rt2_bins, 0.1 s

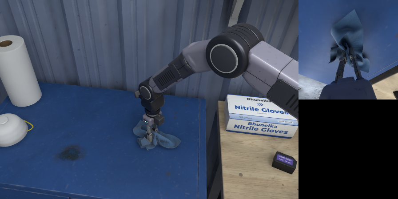R 542 95 20, 0 0 -100, 18 -98 0, 6. Camera 99 439 680, 59 -45 -67, -59 -80 1

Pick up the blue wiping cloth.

0 129 129 138 128 125 128 242
